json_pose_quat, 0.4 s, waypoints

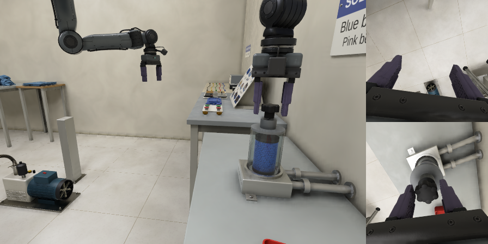R 454 -535 197, 0 0 -100, 70 -71 0, 49. L 409 220 220, 1 -5 -100, -90 -43 1, 94. Base. Camera 67 -870 297, 42 87 -27, 90 -43 0
{"right": {"position": [0.454, -0.535, 0.197], "rotation": [0.001, 0.925, 0.381, -0.001], "gripper": 0.049}, "left": {"position": [0.409, 0.220, 0.220], "rotation": [0.018, 0.845, -0.535, 0.020], "gripper": 0.094}, "base": [0.000, 0.000, 0.000]}

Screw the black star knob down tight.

{"right": {"rotation": [0.000, 0.981, 0.194, -0.002], "gripper": 0.020}, "left": {"position": [0.409, 0.219, 0.220]}}
